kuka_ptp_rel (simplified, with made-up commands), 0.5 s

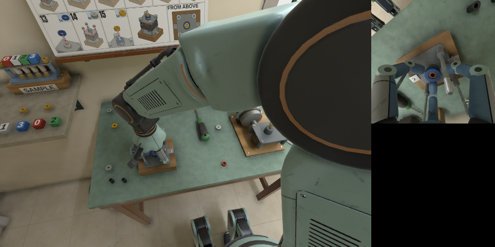R joints -37 12 114 -12 46 15, 329 245 44, 1 -3 -100, 87 50 0, 35, tips 0 -26 132, 22 12 132, -21 12 132. Torso joints 150. Base. Camera 54 196 571, 57 -12 -81, -20 -98 0

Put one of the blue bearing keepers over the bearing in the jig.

PTP_REL {A1 -0.32, A2 -1.45, A3 -0.90, A4 0.38, A5 2.35, A6 -0.30}
GRIP(35.3)
SET_middle({middle_x -1.1, middle_y 0.4, middle_z 0.1})
